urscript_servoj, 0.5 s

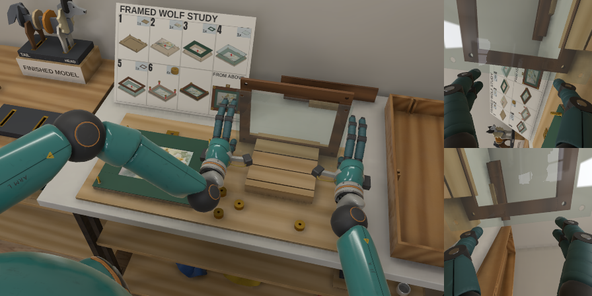R joints 31 52 -11 93 -20 -16 75, 680 -390 924, 100 6 -2, 2 -7 100, 120, tips 0 -69 145, 12 69 146, -12 68 147. L joints 117 3 -127 68 -162 80 -37, 674 -97 921, 100 0 0, 0 -8 -100, 120, tips 0 69 145, 12 -68 146, -12 -68 146. Torso joints 433. Base. Camera -58 -289 1636, 66 20 -73, 27 -96 -2
servoj([0.5481, 0.9059, -0.1935, 1.6279, -0.3414, -0.2821, 1.3134]) # right
rq_move(13) # right
set_thumb([0.000, -0.069, 0.145]) # right
set_index([0.012, 0.069, 0.146]) # right
set_middle([-0.012, 0.068, 0.147]) # right
servoj([2.0333, 0.0538, -2.2149, 1.1931, -2.8239, 1.3970, -0.6433]) # left
rq_move(12) # left
set_thumb([0.000, 0.069, 0.145]) # left
set_index([0.012, -0.068, 0.146]) # left
set_middle([-0.012, -0.068, 0.146]) # left
set_torso([0.433])
set_base([0.000, 0.000, 0.0000])

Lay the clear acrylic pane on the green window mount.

servoj([0.5879, 1.0260, -0.2689, 1.7422, -0.2148, -0.4059, 1.3047]) # right
set_index([0.012, 0.068, 0.146]) # right
set_middle([-0.012, 0.067, 0.147]) # right
servoj([2.1264, 0.1241, -2.1723, 1.3281, -2.7828, 1.3906, -0.6699]) # left
set_index([0.012, -0.067, 0.147]) # left
set_base([0.000, 0.000, 0.0002])
